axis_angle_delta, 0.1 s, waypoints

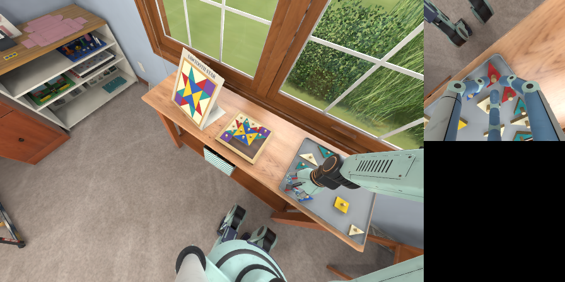R 327 18 53, 0 0 -100, 93 37 0, 21, tips 0 -18 146, 16 9 146, -16 10 146. Base. Camera 32 247 689, 35 27 -90, 60 -80 0

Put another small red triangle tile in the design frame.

position: 0.0 0.0 -0.1; rotation: -0.99 0.05 0.13 0.1; gripper: 2.2; thumb: 0.0 -0.1 0.0; index: 0.1 0.1 0.0; middle: 0.0 0.0 0.0
base: 0.0 0.0 0.0
